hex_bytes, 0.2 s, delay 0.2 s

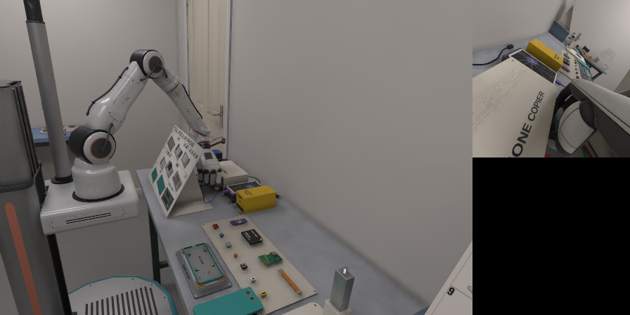R -87 589 1191, 2 100 -3, 36 -4 -93, 1, tips 24 50 153, 26 82 156, 9 64 90, -14 59 80, -31 59 73. Base. Camera 590, 1 33 94, 100 -4 0

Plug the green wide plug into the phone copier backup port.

7A281B7EF7F97F3863FFD8008008008008008008008057F1800800800800800800800800800
